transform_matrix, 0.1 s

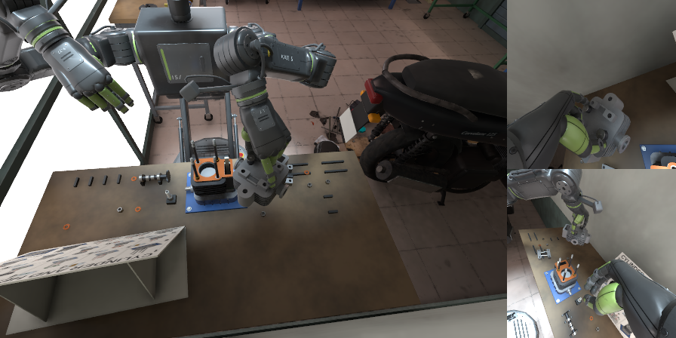R 422 -101 1141, -15 21 -97, 82 58 -1, 6, tips 15 37 124, 24 57 125, 6 57 126, -10 40 66, -22 40 59. L 572 186 1079, 0 5 -100, -92 -39 -2, 47, tips 18 -10 125, 17 -100 124, 6 -45 63, -11 -43 56, -22 -42 51. Base. Camera 857 125 1498, -55 9 -83, 11 99 3
right matrix: -0.557 0.816 -0.155 0.422 0.789 0.578 0.207 -0.101 0.259 -0.007 -0.966 1.141; gripper: 0.006; thumb: 0.015 0.037 0.124; index: 0.024 0.057 0.125; middle: 0.006 0.057 0.126; ring: -0.010 0.040 0.066; little: -0.022 0.040 0.059
left matrix: 0.386 -0.922 -0.003 0.572 -0.921 -0.386 0.051 0.186 -0.048 -0.017 -0.999 1.079; gripper: 0.047; thumb: 0.018 -0.010 0.125; index: 0.017 -0.100 0.124; middle: 0.006 -0.045 0.063; ring: -0.011 -0.043 0.056; little: -0.022 -0.042 0.051
base: 0.000 0.000 0.000

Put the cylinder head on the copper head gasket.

right matrix: -0.557 0.816 -0.154 0.422 0.789 0.578 0.208 -0.101 0.258 -0.006 -0.966 1.141; middle: 0.006 0.057 0.125
left matrix: 0.237 -0.971 -0.002 0.549 -0.970 -0.237 0.045 0.158 -0.044 -0.009 -0.999 1.100; gripper: 0.032; thumb: 0.021 -0.057 0.111; index: 0.019 -0.042 0.117; ring: -0.010 -0.043 0.056; little: -0.021 -0.041 0.052
